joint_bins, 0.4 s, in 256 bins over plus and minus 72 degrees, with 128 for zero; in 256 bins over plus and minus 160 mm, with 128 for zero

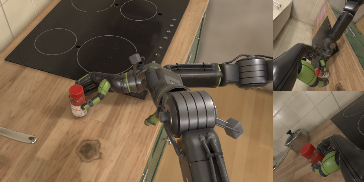R joints 56 4 -42 49 31 -17 86, 760 21 54, 43 87 -26, 90 -44 -1, 35, tips 14 19 124, 21 69 125, 4 70 126, -12 69 122, -28 88 110. L joints 91 46 -69 104 93 -57 -27, 526 84 211, 45 -11 -88, -16 97 -21, 70, tips 16 -4 125, 21 -89 126, 4 -89 125, -12 -90 122, -28 -92 108. Torso joints 401. Camera 411 507 737, 22 -63 -74, -94 -34 1

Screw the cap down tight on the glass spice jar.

128 128 128 126 128 129 128 55 129 128 129 127 128 129 128 127 128 128 128 128 128 128 128 128 128 128 128 128 128 128 186 128 128 128 128 128 128 128 128 128 128 128 128 128 128 128 128
